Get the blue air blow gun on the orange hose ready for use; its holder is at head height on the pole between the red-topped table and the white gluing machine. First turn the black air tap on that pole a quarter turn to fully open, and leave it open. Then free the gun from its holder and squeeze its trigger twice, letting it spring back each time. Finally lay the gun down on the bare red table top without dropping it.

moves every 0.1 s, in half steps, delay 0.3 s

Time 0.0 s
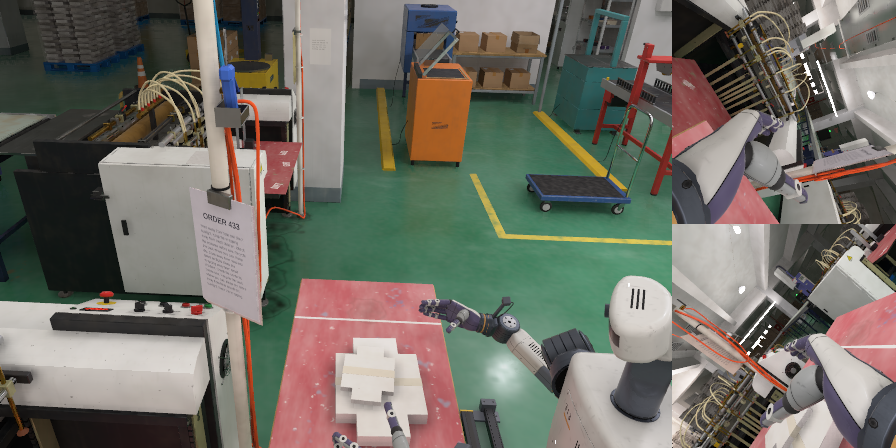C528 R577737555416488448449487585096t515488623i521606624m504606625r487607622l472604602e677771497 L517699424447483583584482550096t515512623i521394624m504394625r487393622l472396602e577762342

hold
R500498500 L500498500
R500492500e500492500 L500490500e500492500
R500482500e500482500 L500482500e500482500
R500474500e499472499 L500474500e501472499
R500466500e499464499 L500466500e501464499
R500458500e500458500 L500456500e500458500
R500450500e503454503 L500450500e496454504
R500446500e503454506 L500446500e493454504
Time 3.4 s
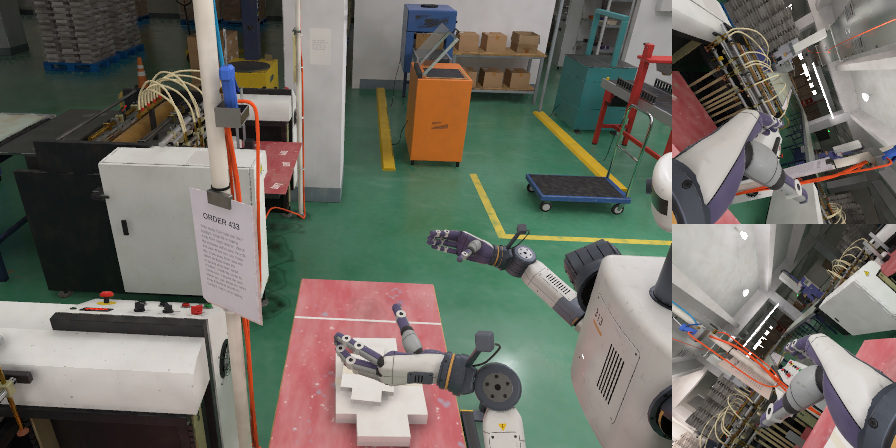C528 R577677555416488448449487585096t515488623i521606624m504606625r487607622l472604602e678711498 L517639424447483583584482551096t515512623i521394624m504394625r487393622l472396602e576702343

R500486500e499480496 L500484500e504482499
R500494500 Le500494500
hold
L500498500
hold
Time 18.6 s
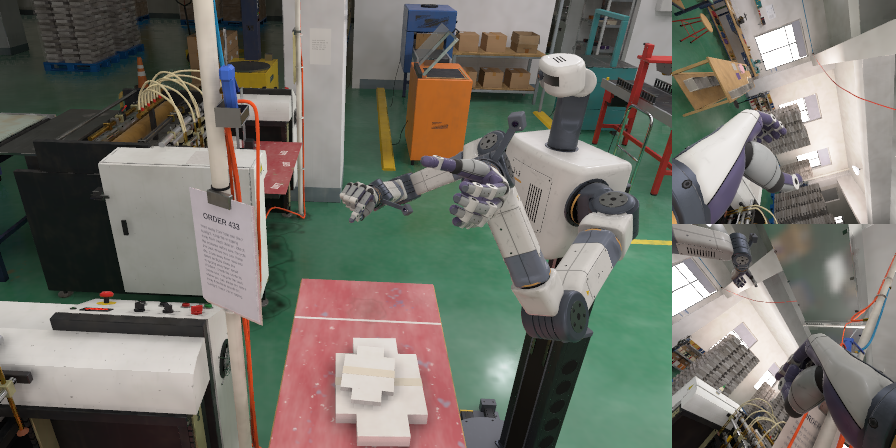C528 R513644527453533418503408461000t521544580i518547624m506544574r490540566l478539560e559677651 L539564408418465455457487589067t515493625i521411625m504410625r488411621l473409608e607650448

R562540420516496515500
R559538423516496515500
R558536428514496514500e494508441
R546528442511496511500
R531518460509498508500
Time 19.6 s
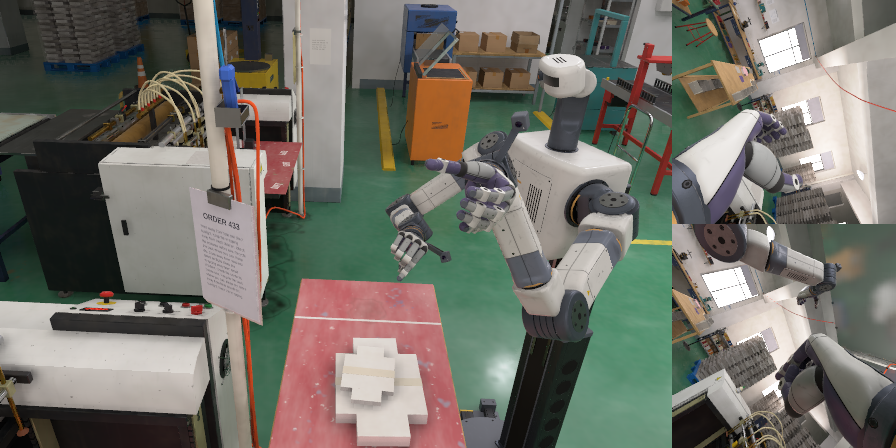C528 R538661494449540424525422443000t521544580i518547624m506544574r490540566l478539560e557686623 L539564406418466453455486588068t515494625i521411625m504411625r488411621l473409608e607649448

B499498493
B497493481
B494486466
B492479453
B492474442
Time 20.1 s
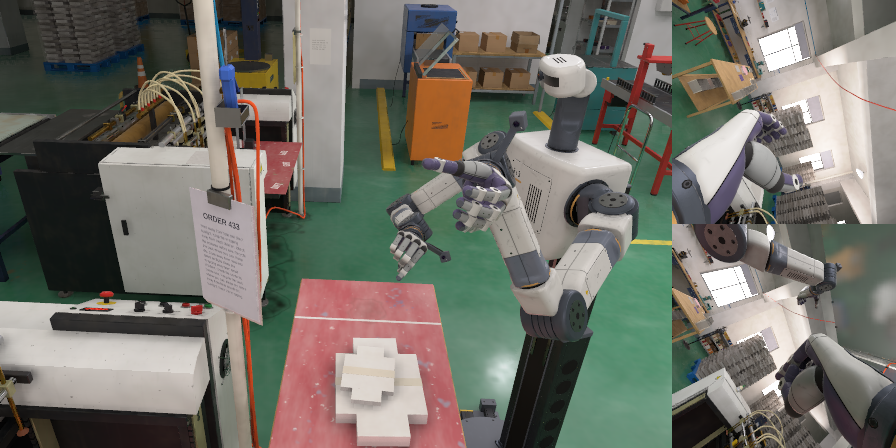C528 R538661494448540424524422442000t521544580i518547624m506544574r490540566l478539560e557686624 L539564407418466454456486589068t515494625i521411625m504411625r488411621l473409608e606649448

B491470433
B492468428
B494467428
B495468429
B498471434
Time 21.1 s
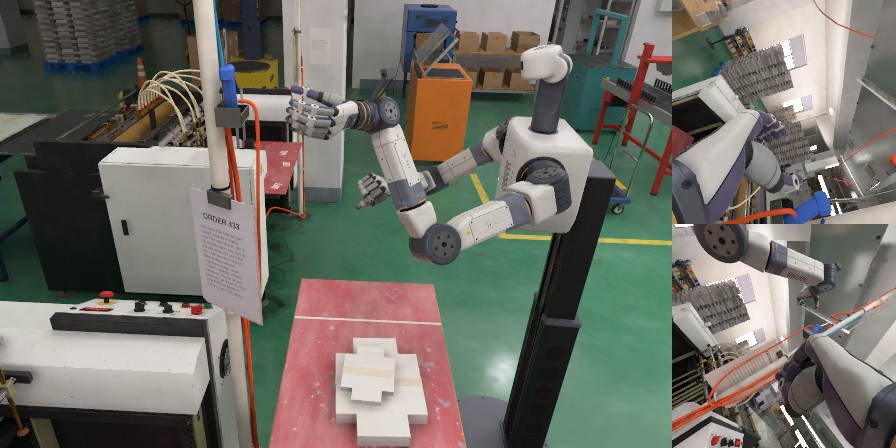C528 R517661587420540455496422438000t521544580i518547624m506544574r490540566l478539560e590686690 L479564508406466495499487599068t515494625i521411625m504411625r488411621l473409608e559649511

hold
hold
hold
hold
hold
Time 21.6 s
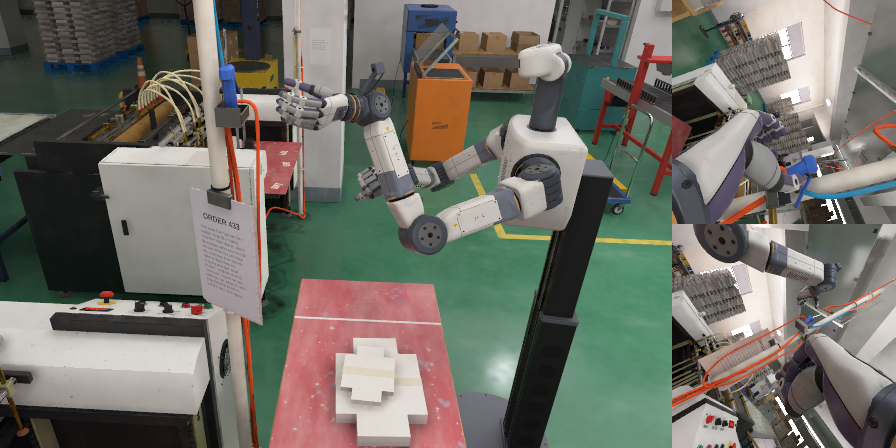C528 R517661597418540459493422438000t521544580i518547624m506544574r490540566l478539560e597686699 L475564520406466500504487599068t515494625i521411625m504411625r488411621l473409608e554649522

hold
hold
hold
hold
L479490499t500499500i500501500m500501500r500502500l500501501
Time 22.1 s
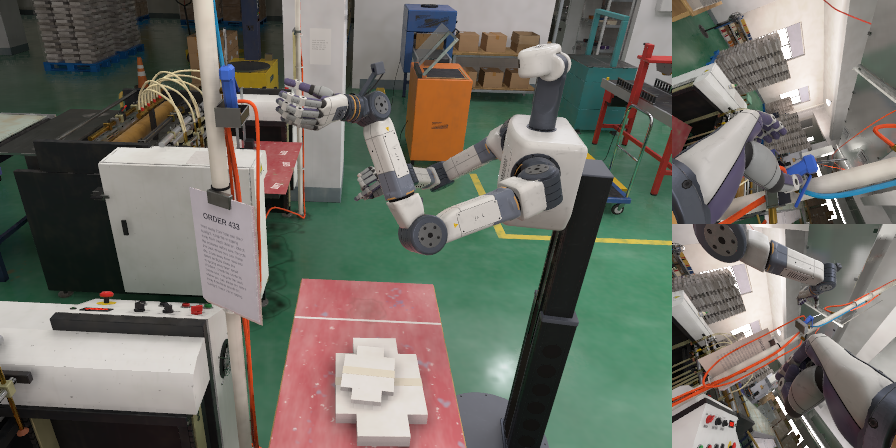C528 R517661597418540459493422438000t521544580i518547624m506544574r490540566l478539560e597686699 L475564520406466500505487599068t515494625i521411625m504411625r488411621l473409608e554649522

L456478502t500496500i500502500r500503500l500503501
L439472502t500498500i500503500m500503500
L432470500t500493500i500504500r500503500l500502500
L432474498t500499500i500502500m500503500e486446523
L436480496t500495500i500503500
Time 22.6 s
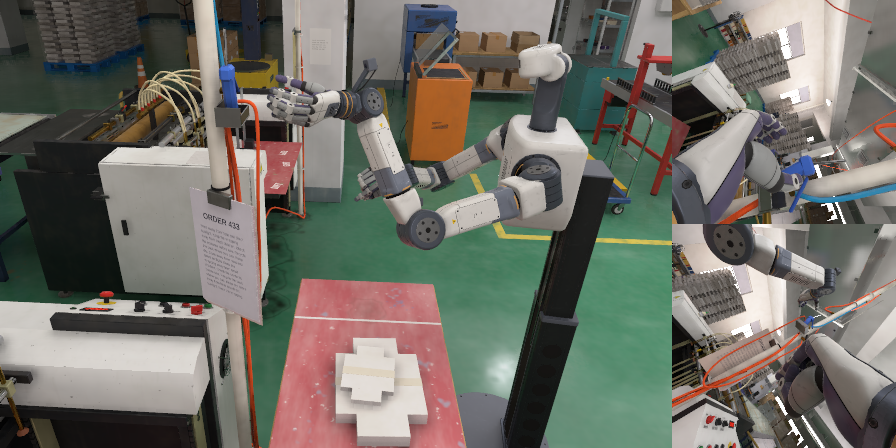C528 R517661596418540459493422438000t521544580i518547624m506544574r490540566l478539560e597686699 L469561519406466500505486599065t515492625i521413625m504412625r488413621l473412610e552646524

L443488498t500502500i501500500
L448492502
L452496503i500499500
L460498503
L479500502
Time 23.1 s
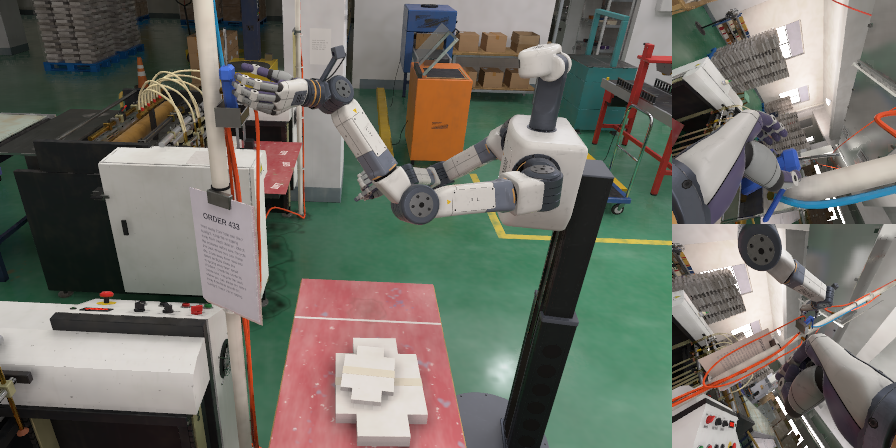C528 R517661596418540459493422438000t521544580i518547624m506544574r490540566l478539560e597686699 L453556519406466500504487599058t515488625i521416625m504415625r488415621l474416611e549633531

hold
hold
L500500497t500496500i500505500m500505500r500505500l499498499
Ll499498499
Lt500496500i500505500m500505500r500505500l499498499
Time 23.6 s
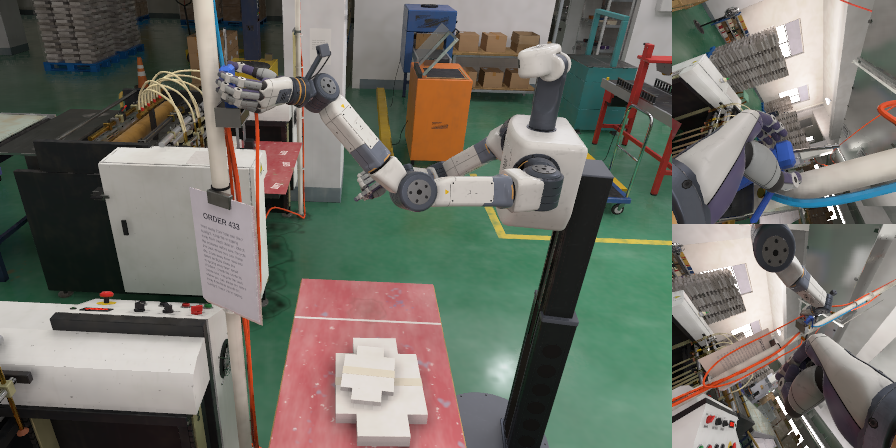C528 R517661596418540459493422438000t521544580i518547624m506544574r490540566l478539560e597686699 L445555519406466500505487599060t515491625i521416625m504415625r488415621l474416611e548627536

Lt500496500i500505500m500505500r500505500l499497498
Lt500496500i500505500m500505500r500505500l499496498
Lt500496500i500505500m500505500r500505500l499496498
Lt500496500i500505500m500505500r500505500l499492498
Lt500496500i500505500m500505500r500505500
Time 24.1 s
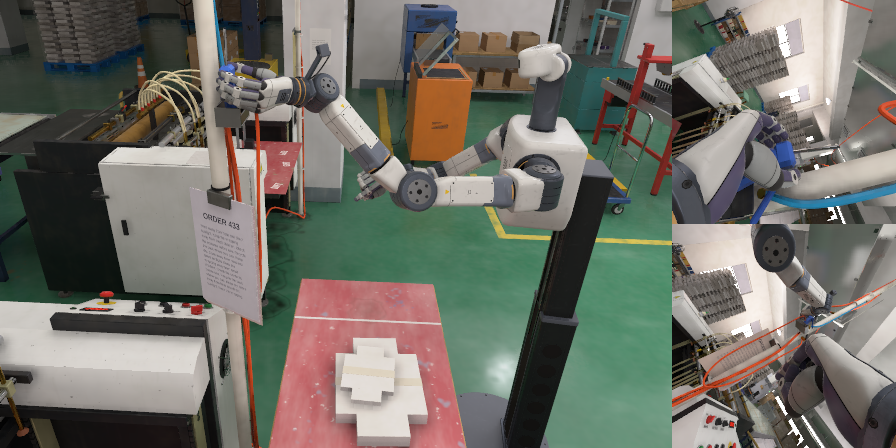C528 R517661596418540459493422438000t521544580i518547624m506544574r490540566l478539560e597686699 L445555519406466500505487599048t515486625i521423625m504423625r488422621l474418611e548627536

Lt500495500i500505500m500505500r500505500
Lt500500499i500505500m499500500r500505500
Lt500501500i500505500r500505500
Lt501487498i500506499m500504499r500504500
Lt502472494i500511497m501508498l500501500
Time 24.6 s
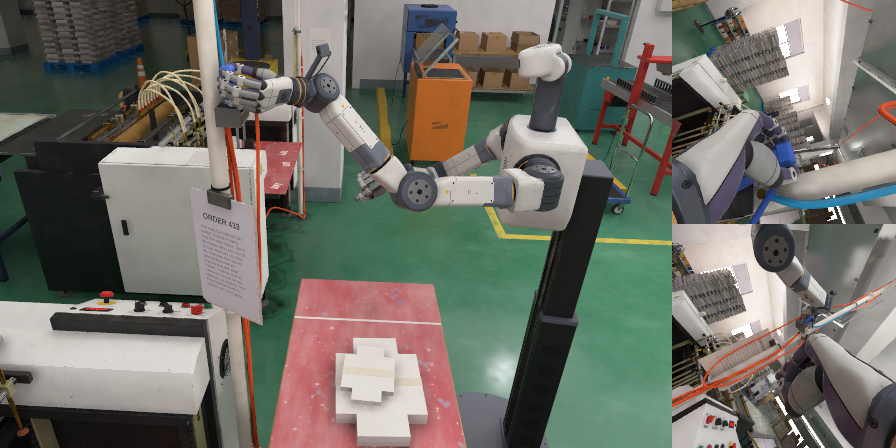C528 R517661596418540459493422438000t521544580i518547624m506544574r490540566l478539560e597686699 L445555519406466500505487599038t515482625i521430626m504428626r488430622l473410609e548627536

Lt503463488i499516494m501510497
Lt503466489i499518494m500510497l500501500
Lt503466489i499520494m500513496r500502500l500502501
Lt502468489r500505499
hold
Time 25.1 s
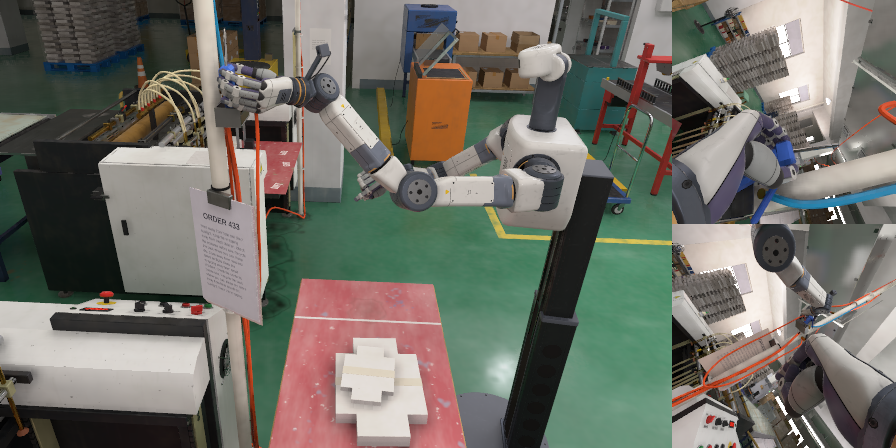C528 R517661596418540459493422438000t521544580i518547624m506544574r490540566l478539560e597686699 L445555519406466500505487599035t516479624i521430626m504428626r488434622l473411609e548627536

Lt502467489l500499500
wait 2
L501478501
L501456501
L504440501
R501498501 L516440501
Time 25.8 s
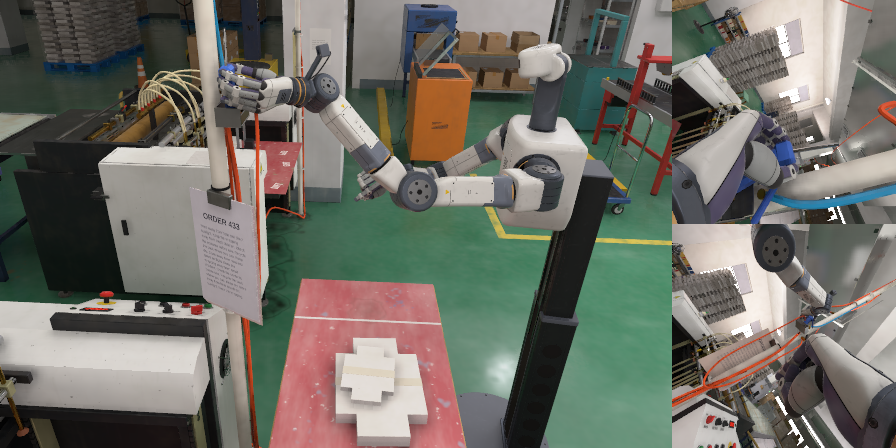C528 R517661596418540459493422438000t521544580i518547624m506544574r490540566l478539560e597686699 L445555519406466500505487599035t516479624i521430626m504428626r488436622l472412610e548627536

L550456501
L581484501e501546465
L584520512494508497500
L565548528487518493500
R500500500 L533568544483526492500
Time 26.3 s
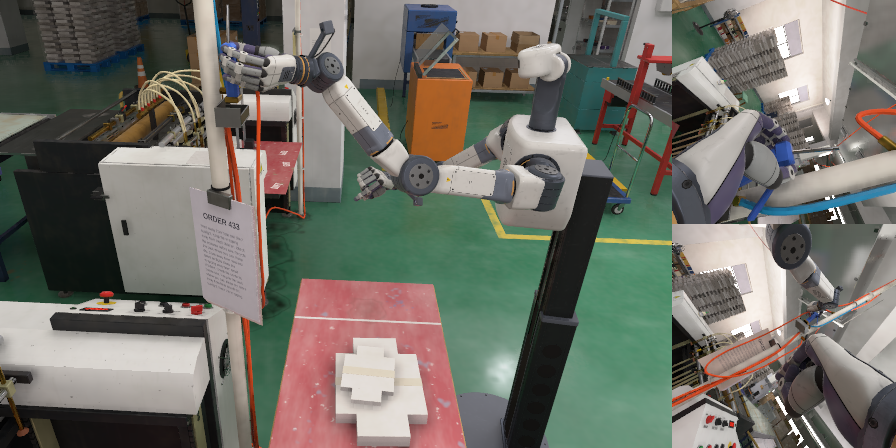C528 R517661596418540459493422438000t521544580i518547624m506544574r490540566l478539560e597686699 L449543519406466500505487599035t513479624i521431626m504428626r488435622l472412610e548619538

L505578555480530492500e518576459
L492584562480534492500
L493584561480534492500
R501498499 L499586561480534492500
L505586561482534493500e532556459
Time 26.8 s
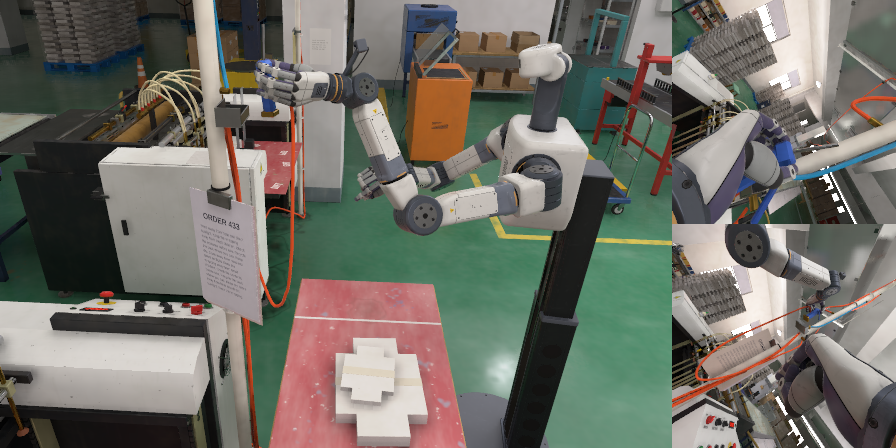C528 R517660596418540459493422438000t521544580i518547624m506544574r490540566l478539560e597685699 L463555528406472519521497598035t515479624i521431626m504429626r488436622l472412610e551640526

L509586559484534493500e535548456
L510590561486536492500e536544457
L513590561489536492500e537540463
R499498501 L515588559489534492500e537536466
L517588559491534492500e537530466
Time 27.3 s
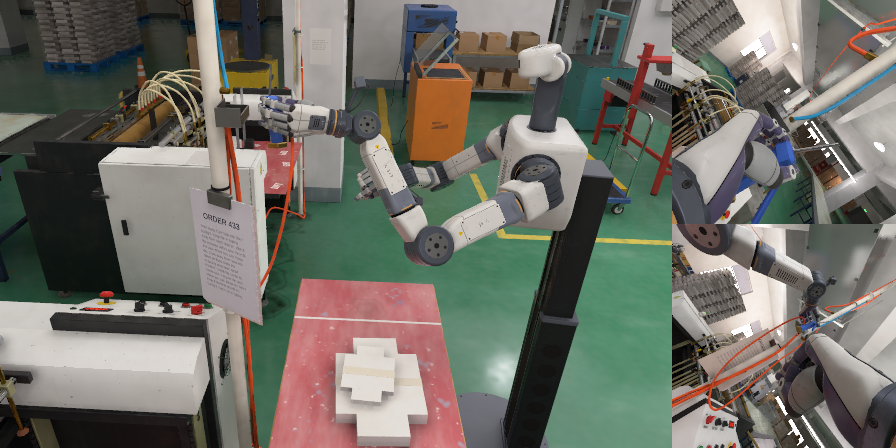C528 R517660596418540459493422438000t521544580i518547624m506544574r490540566l478539560e597686699 L463579546415484550549510586035t515479624i521431626m504429626r488436622l472412610e558656516

R500500500500500503500 L522588558494534492500e537526466
L524588555494532492500e535522467
R501500499500500500500 L529588554497532492500e535520470
L531588554499532490500e535518470
L534588554501532490500e534514471
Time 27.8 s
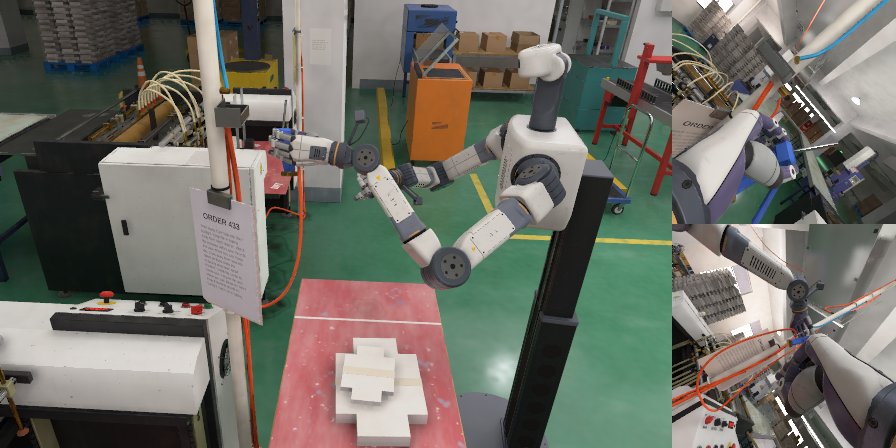C528 R517660596418539459494422438000t521544580i518547624m506544574r490540566l478539560e597685699 L468603563435495576575512565035t515479624i521431626m504429626r488436622l472412610e568665507

L537588554504532490500
L540588551506530489500
R500498500 L541590549508528486500
L543586548510526487500
L544586546511526486500
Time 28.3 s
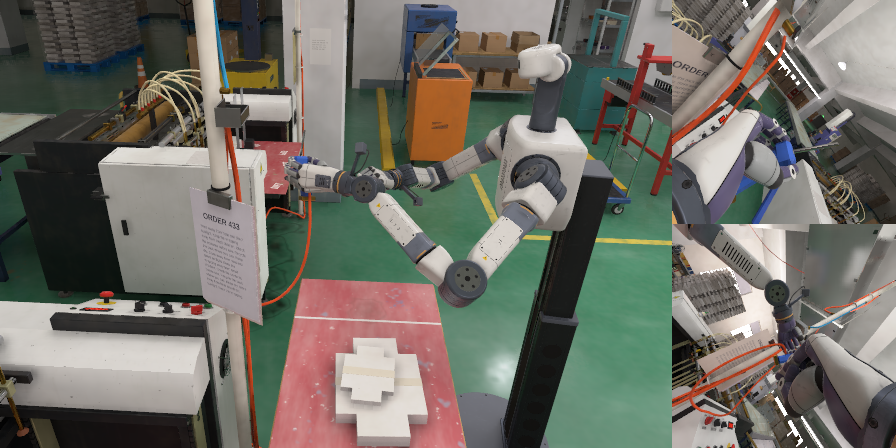C528 R517660596418539459494422438000t521544580i518547624m506544574r490540566l478539560e597686699 L478627578459499591591505541035t515479624i521431626m504429626r488436622l472412610e577670500

L543578542511522486500
L534560531508516489500
L524542521507512493500
L513520510
L504506504500502497500
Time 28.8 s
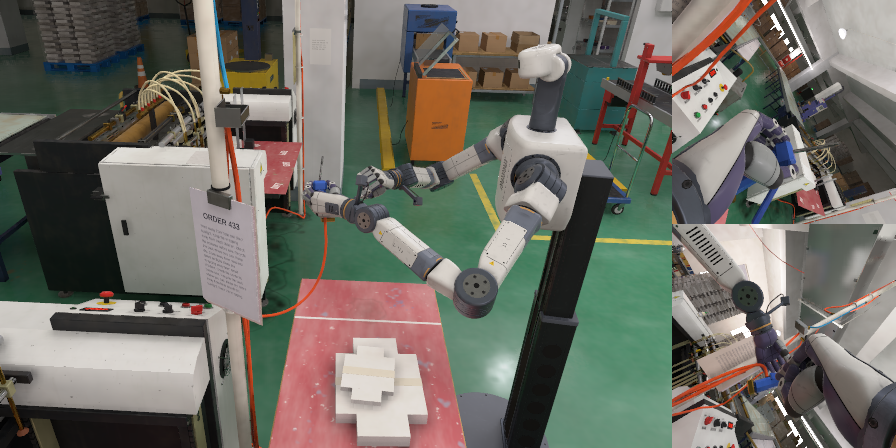C528 R517660596418539459494422438000t521544580i518547624m506544574r490540566l478539560e596685699 L490650591481494598598490518035t515479624i521431626m504429626r488436622l472412610e584674497

L501500501499502499500e496486493
L500498500e496486493
Le500494497
hold
hold
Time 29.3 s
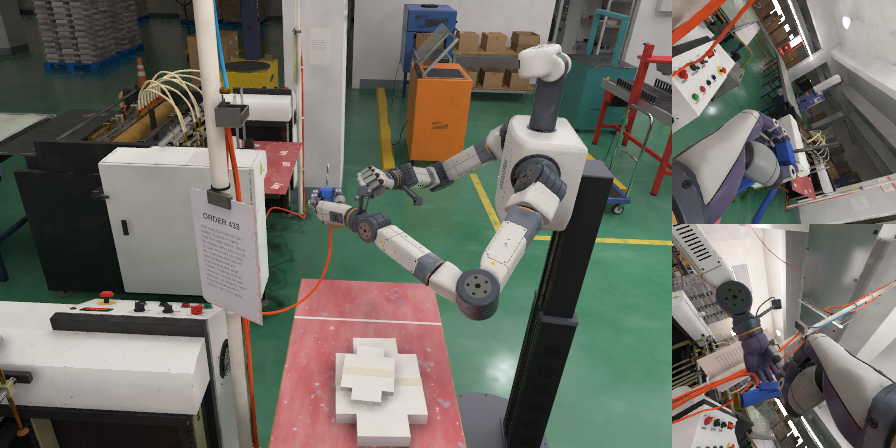C528 R517660596418539459494422438000t521544580i518547624m506544574r490540566l478539560e596686699 L494656594486491599598486512035t515479624i521431626m504429626r488436622l472412610e584673495

hold
hold
hold
hold
hold
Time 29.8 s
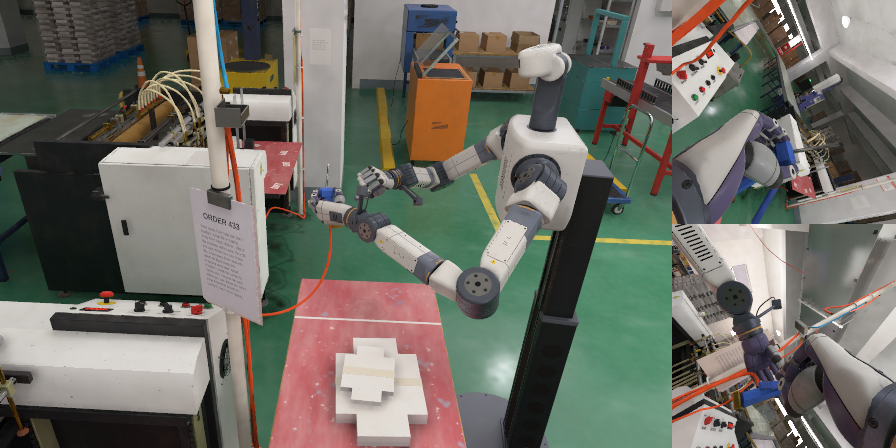C528 R517660596418539459494422438000t521544580i518547624m506544574r490540566l478539560e597685699 L494655593486491599598486512035t515479624i521431626m504429626r488436622l472412610e584672495

hold
hold
hold
hold
R486506500
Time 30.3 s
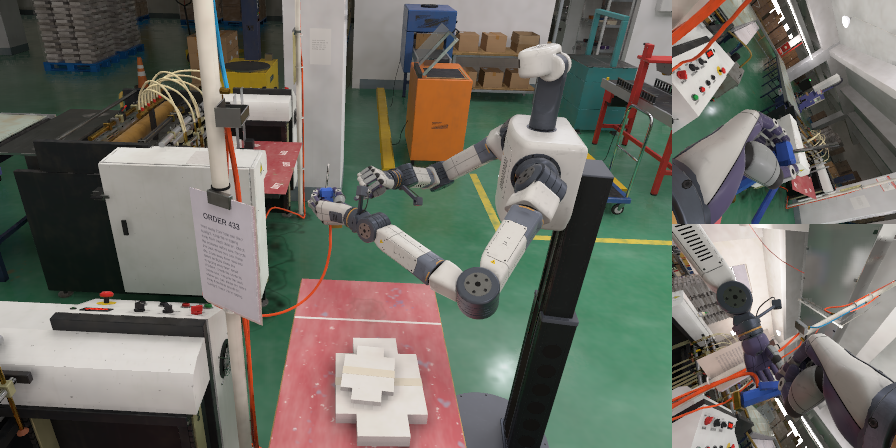C528 R517660596418539459494422438000t521544580i518547624m506544574r490540566l478539560e597685699 L494655593486491599598486512035t515479624i521431626m504429626r488436622l472412610e584672495

R473516499
R472524495
R477528492
R480526492 Lr500505498
R480524492
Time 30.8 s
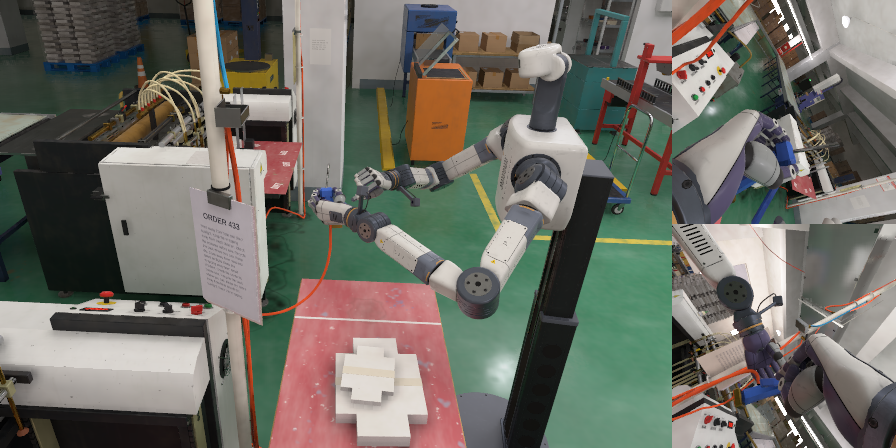C528 R514661596418539459494422438000t521544580i518547624m506544574r490540566l478539560e596685698 L494655594486491599598486512035t515479624i521431626m504429626r488436622l472412610e584672495

R484518493i499501500
R487512496
R490506499
R497500500i499502501 Lt506467489r501505498
R511490503
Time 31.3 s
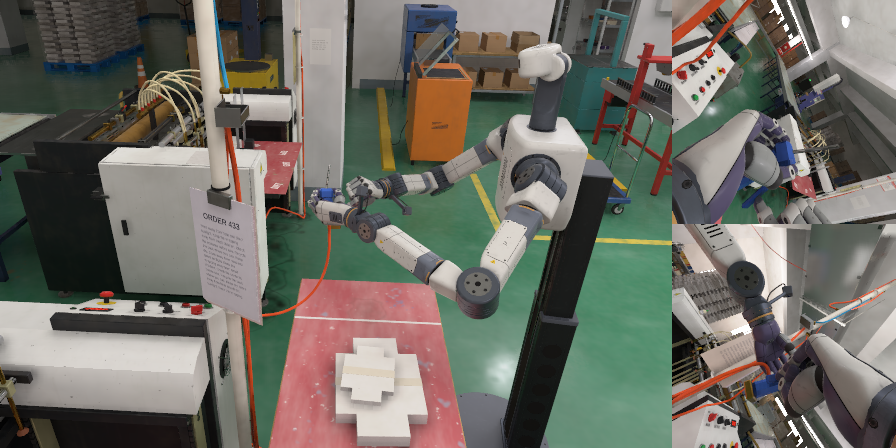C528 R509667594418539459494422438000t521544580i518547624m506544574r490540566l478539560e596687694 L494656593486491599598487512035t514479624i521431626m504428626r487436622l472412610e584672495

R523482508i499503501
R526474511i499503501
R523470511
R514476508
R506488503i500499500
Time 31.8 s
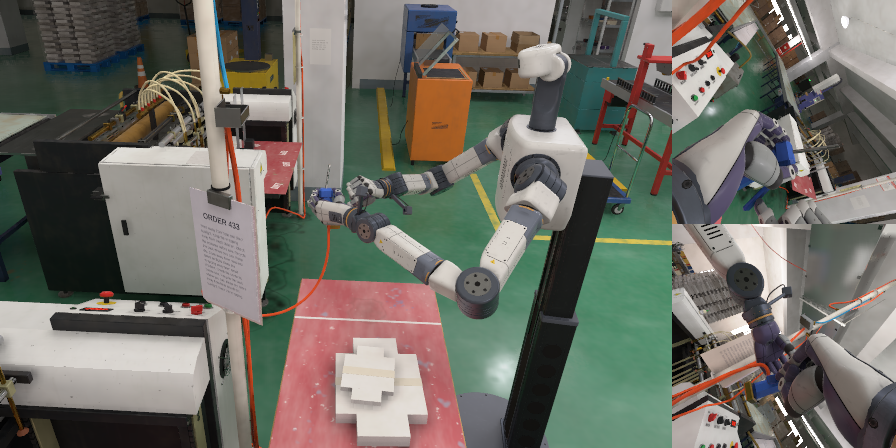C528 R510666594418539459494422438000t521544580i517547624m506544574r490540566l478539560e596687695 L494655593487491599598487512035t514479624i521431626m504428626r488435621l472412610e584672495

R496508496 Lr500502500
R487522490
R480528489
R477524492i500499500 Lr500504499
R480518494
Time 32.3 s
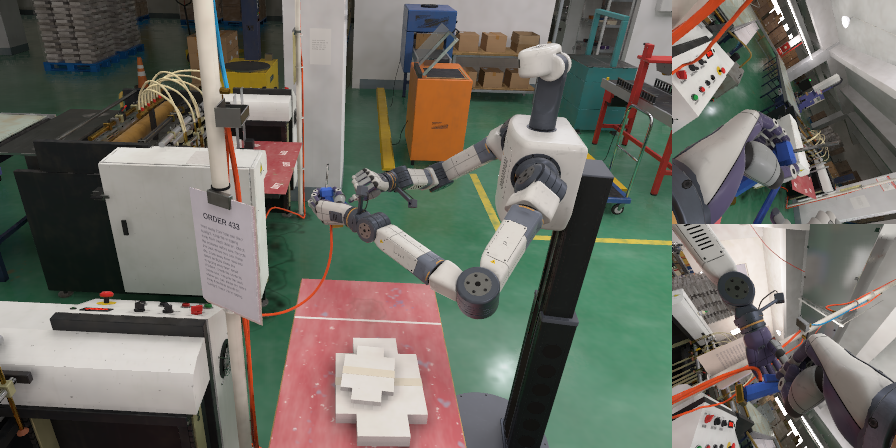C528 R513663596418539459494422438000t521544580i517548625m506544574r490540566l478539560e596686697 L494655594486491599598486512035t516479624i521431626m504429626r488437621l472412610e584672495

R486512497
R493508499
R499502499
R511492503i500502501
R521480507
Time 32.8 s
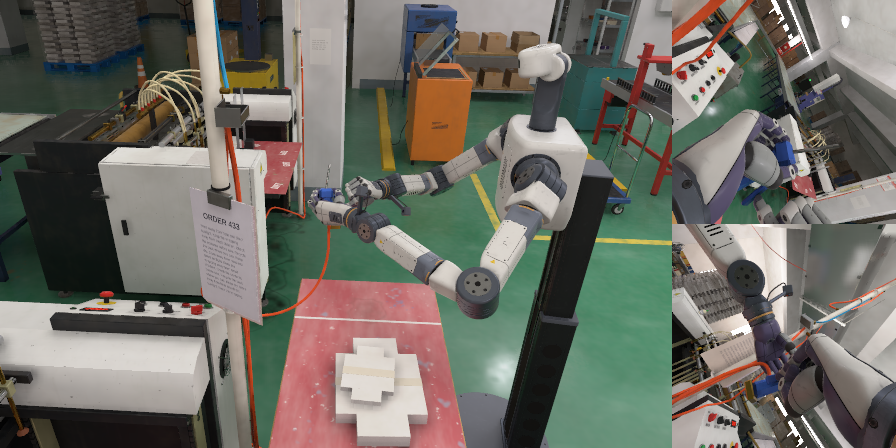C528 R508668594418539459494422438000t521544580i517547624m506544574r490540566l478539560e595687694 L494656593487492599598487512035t514479624i521431626m504428626r487435622l472412610e584672495

R526474511
R523470511
R514476508
R506486503
hold
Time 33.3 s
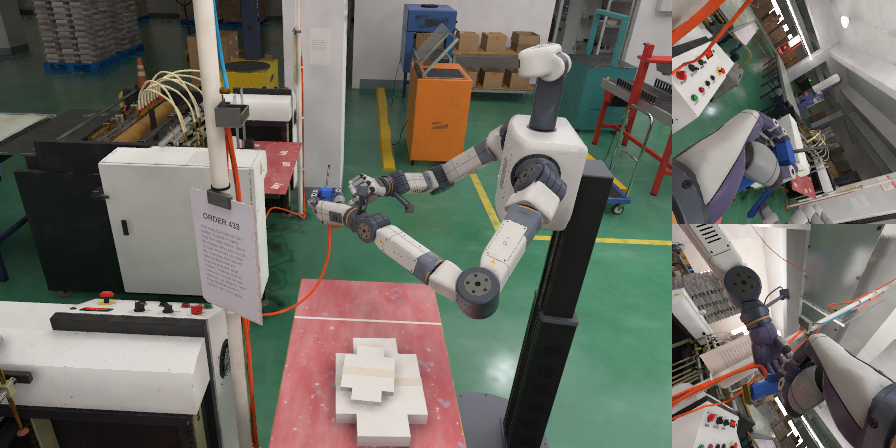C528 R511665595418539459494422438000t521544580i518548625m506544574r490540566l478539560e596687696 L494655593487491599598487512035t515479624i521431626m504428626r487436622l472412610e584672495

R500498500
Ri500499500
hold
hold
hold
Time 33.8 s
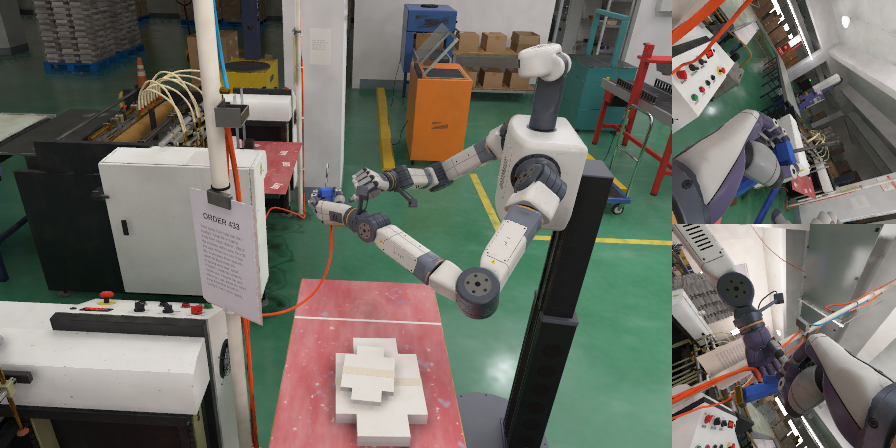C528 R513662596418539459494422438000t521544580i517548625m506544574r490540566l478539560e596685698 L494655593486491599598486512035t517479624i520431626m504429626r488437621l472412610e584672495

hold
R504518507
R509534517 L500504500t501467489m500512495r501503499
R509538520 L497522494493500499500
R507532518 L491544486484500499500
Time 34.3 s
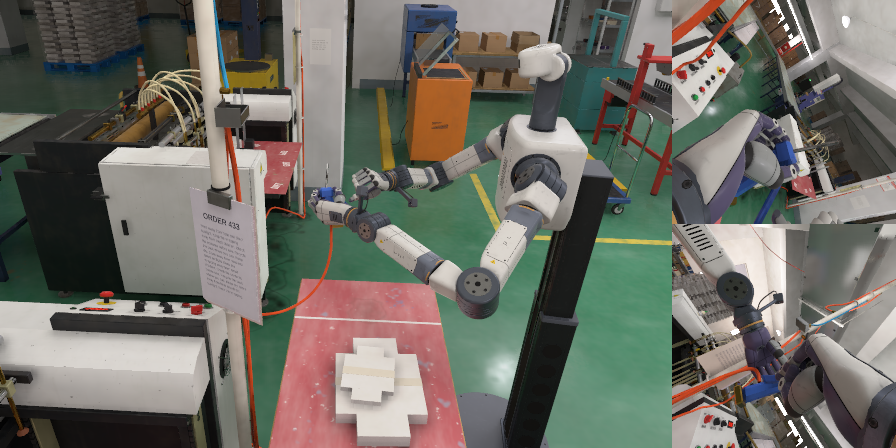C528 R513661596418539459494422438000t521544580i518547624m506544574r490540566l478539560e596685698 L494655594486491599598486512035t517479624i520431626m504429626r488437621l472412610e584672495

R503520511 L486568475476498499500
L483590469469498497500e494460480
L483602472465500499500
L484604476462502499500
L490604487460504497500
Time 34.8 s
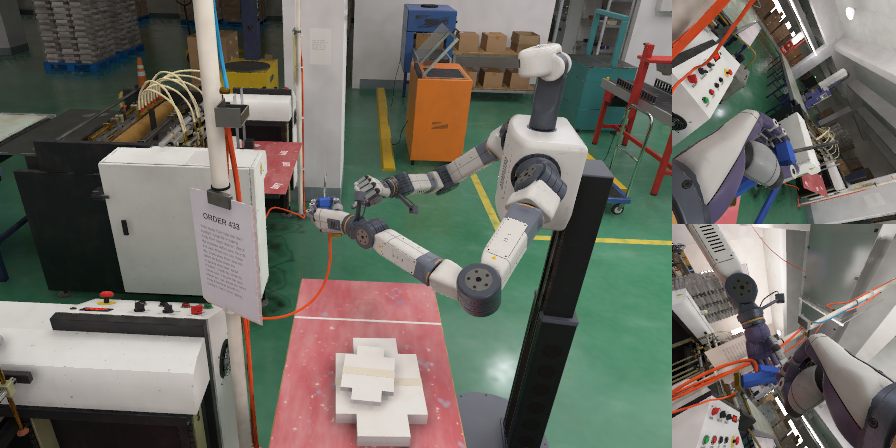C528 R515669600418539459494422438000t521544580i518547624m506544574r490540566l478539560e602689700 L492665591486502599598487514034t516479624i520431626m503429625r488437621l473412610e584668492

L493602496460504497500
L497602509462506499500
L500600517462506499500t500467489m501512496r500503499
L506598528460508500500
L507594535460508500500
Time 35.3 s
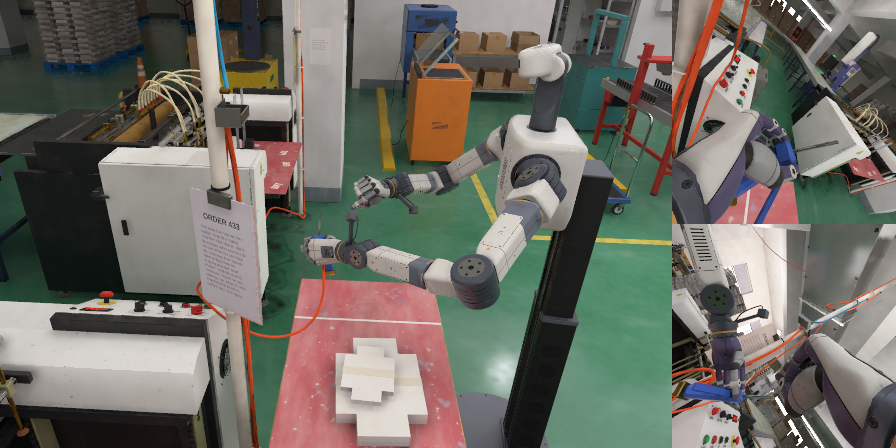C528 R515669600418539459494422438000t521544580i518547624m506544574r490540566l478539560e602689700 L489691586488532594598491516034t516479624i520431626m503429625r488437621l473412610e580662492

L512592545460510500500e476534550
L515590556460512500500
L516584564462512502500
L517584568463512500500
L520582573462512502500
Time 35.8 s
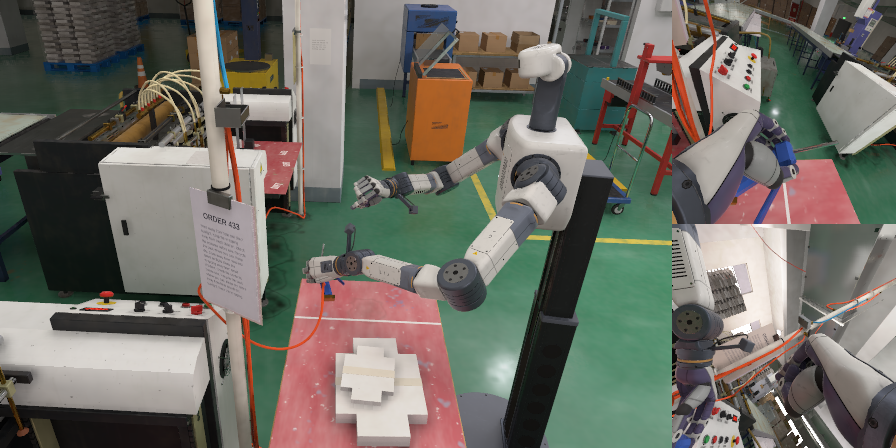C528 R515669600418539459494422438000t521544580i518547624m506544574r490540566l478539560e602689700 L491722593495565576599496510034t516479624i520431625m503429625r488437621l473412610e575672503

L522578575463514503500
L520578568467512502500e481524585
L516580561473510502500e485522584
L510580544479508502500e496524575
L510582527486504500500e506526565
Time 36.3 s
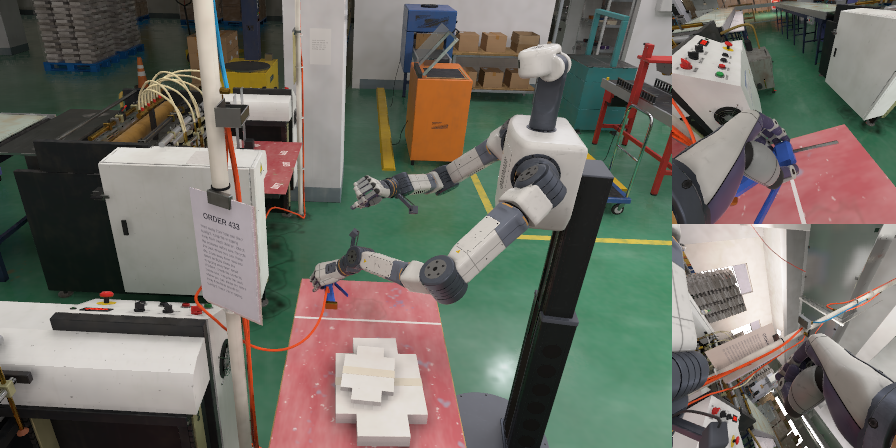C528 R515669600418539459494422438000t521544580i518547624m506544574r490540566l478539560e602689700 L496745610501587550600499499034t516479624i520431625m503429625r488437621l473412610e570681523

L506578511493502501500e512524554
L503572503t499467489e512522548
L501562499e512520542
L500546500e510514535
R500500500 L500526500e504508521
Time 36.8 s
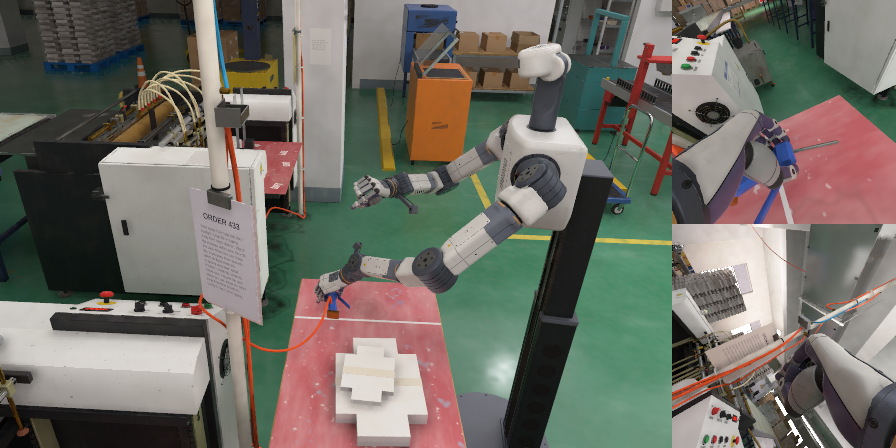C528 R515669600418539459494422438000t521544580i518547624m506544574r490540566l478539560e602689700 L499767620503594535600500492034t516479624i520431625m503429625r488437621l473412610e569688542

L500508500
hold
hold
hold
hold
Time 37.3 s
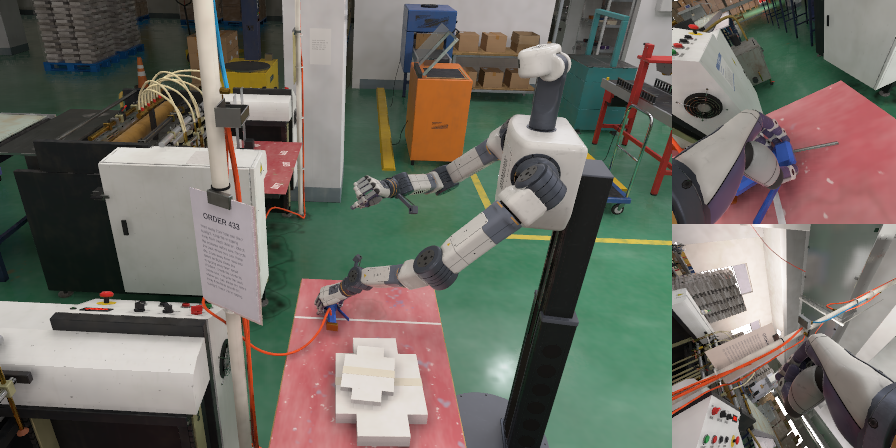C528 R515669600418539459494422438000t521544580i518547624m506544574r490540566l478539560e602689700 L499778620503594534600500492035t515479624i520431625m503429625r488437622l473412610e571691550

hold
L500500500
L500504500
L500508500
L500510500
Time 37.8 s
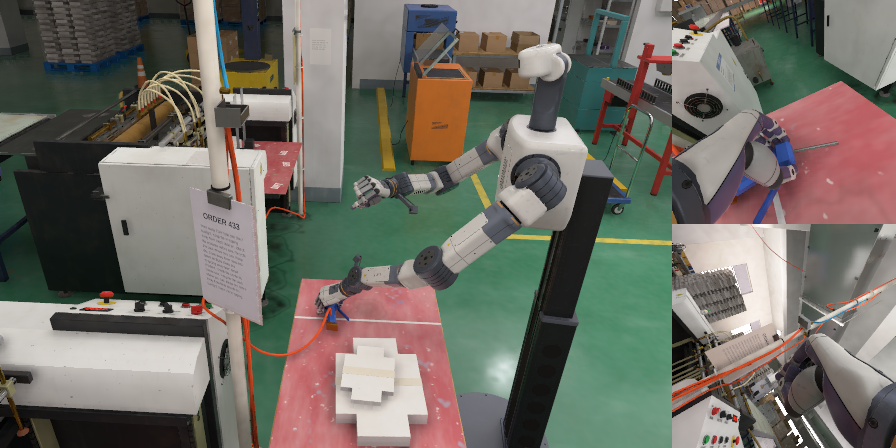C528 R515669600418539459494422438000t521544580i518547624m506544574r490540566l478539560e602689700 L499778620503594534600500492035t515479624i520431625m503429625r488437622l473412610e571691549

L500512500
L500512500
L500498500
hold
L500500500
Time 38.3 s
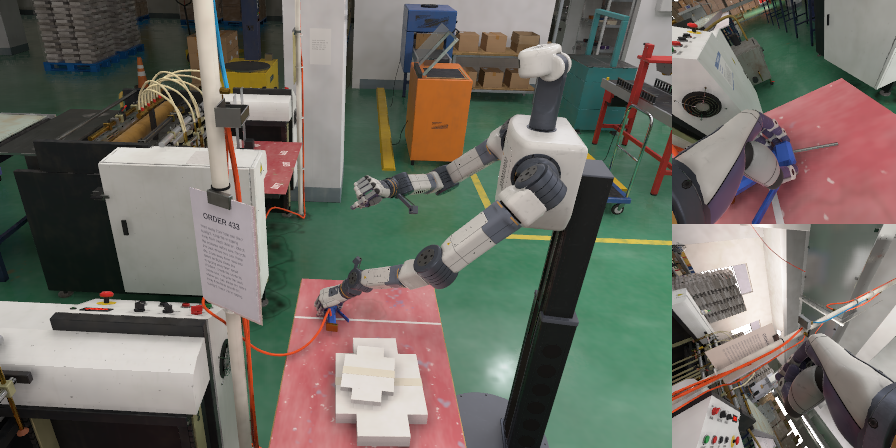C528 R515669600418539459494422438000t521544580i518547624m506544574r490540566l478539560e602689700 L498780620502594534600500492035t515479624i520431625m503429625r488437621l473412610e571691552

hold
hold
hold
Lt500470491i500518495m501511496r500503499
Lt500486497i500508498m500505498r500501500
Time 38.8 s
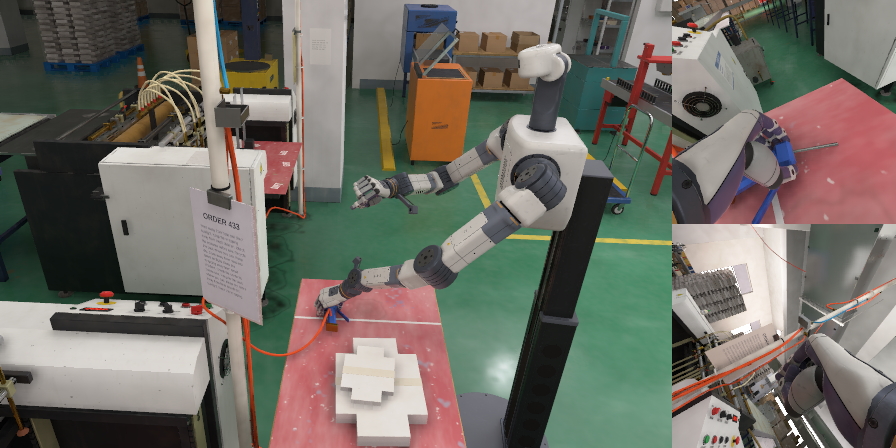C528 R515669600418539459494422438000t521544580i518547624m506544574r490540566l478539560e602689700 L499780620503594534600500492035t515479624i520431625m503429625r488437621l473412610e571691552

Lt500501500i500499500m500499500r500499500
Lt500502500i500497500m500497500r500497500l500497499
Lt500503500i500495500m500495500r500495500l500495498
Lt500510500i500487500m500489500r500480500l500492497
L500500500t500508500m500491500r500482500l500493497
Lt500505500i500493500m501495500l499495498
Lm501499500r500495500l500499500
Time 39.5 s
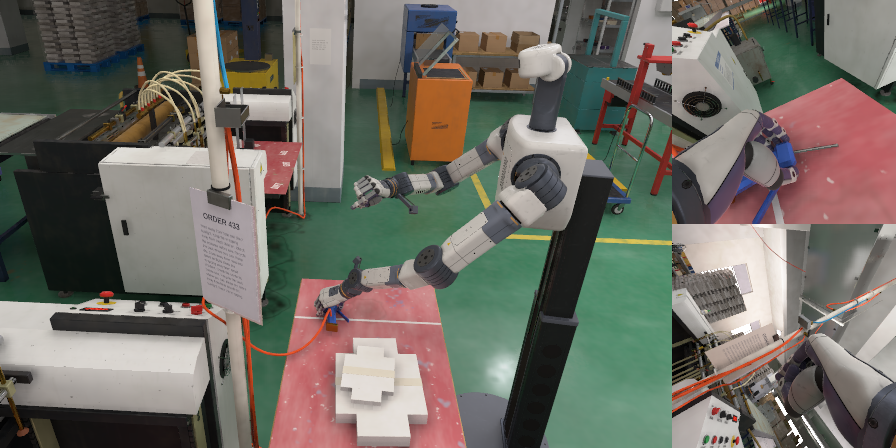C528 R515669600418539459494422438000t521544580i518547624m506544574r490540566l478539560e602689700 L499780620503594534600500492041t514483625i521428626m503426625r488434621l473411609e571691552

L500484500t501501500i500498500m501498500l499500500
L500460500m500497500r500498500l500501501
L500434500t500504500i500496500m500495500r500496500l500502501
L500420500t500503500m500497500r500497500l500504502
L500414500t500505500i500495500m500495500r500495500l499500500e481470451
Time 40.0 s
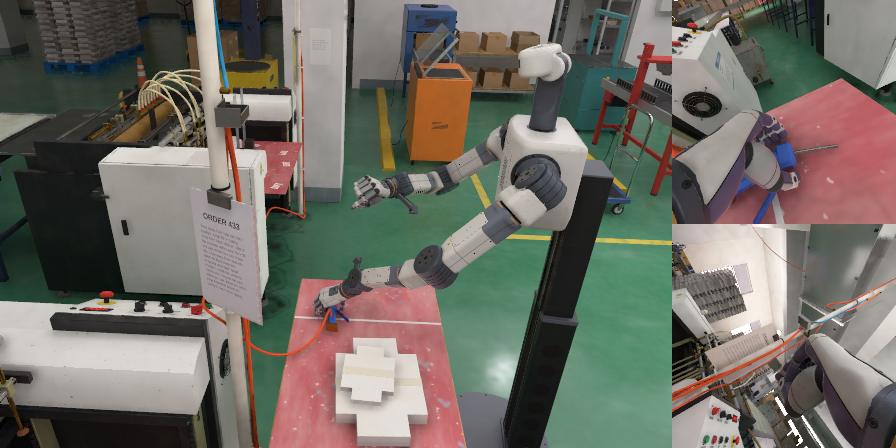C528 R515669600418539459494422438000t521544580i518547624m506544574r490540566l478539560e602689700 L499779620503594534600500492058t515490625i521417626m504417625r488416621l473406607e571691550

L500412500t500503500m500497500r500497500l500499500e480466455
L500424500t500504500i500496500m500496500r500496500l500497499
L500444500t500503500
L501468501m500498500
hold
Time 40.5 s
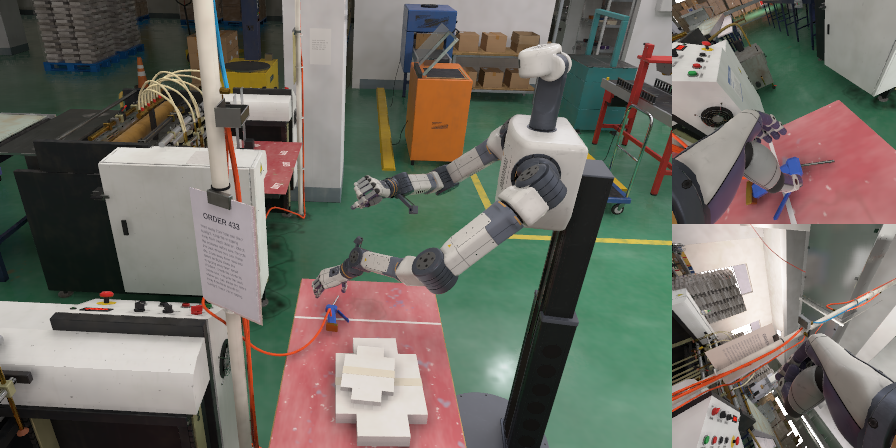C528 R515669600418539459494422438000t521544580i518547624m506544574r490540566l478539560e602689700 L499760620502594534600500493068t515495625i521412626m504411625r488411621l472409609e568685537

hold
hold
L500500500
hold
hold
